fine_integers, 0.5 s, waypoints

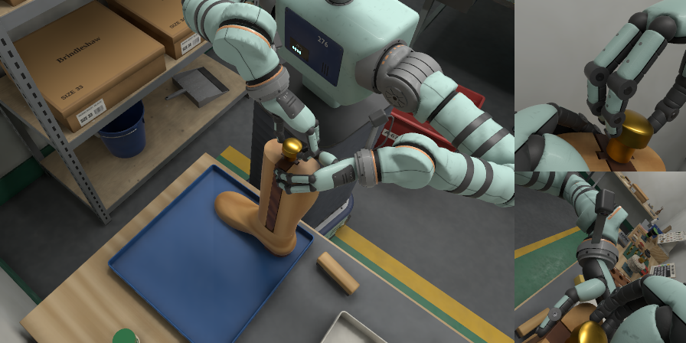R 406 230 399, 0 1 -100, -22 97 1, 31, tips 12 18 104, 18 62 105, 3 61 104. L 406 235 348, 16 -90 -41, -98 -17 0, 50, tips 13 -9 105, 18 -70 105, 4 -71 106. Camera 739 477 934, -39 -38 -84, -75 65 6
40607,22970,39922,3537,-31212,-82,3115,1179,1804,10415,1812,6230,10534,291,6128,10442,40631,23518,34842,16643,-13920,10787,4966,1298,-851,10455,1812,-7046,10549,364,-7108,10566

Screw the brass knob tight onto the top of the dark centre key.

40589,23186,39926,-5612,-30889,17,1092,1481,4547,9514,1731,4557,10102,359,5383,10279,40681,23518,34794,16731,-13887,10813,3512,1515,-4721,9354,1778,-4500,10024,279,-5675,10308
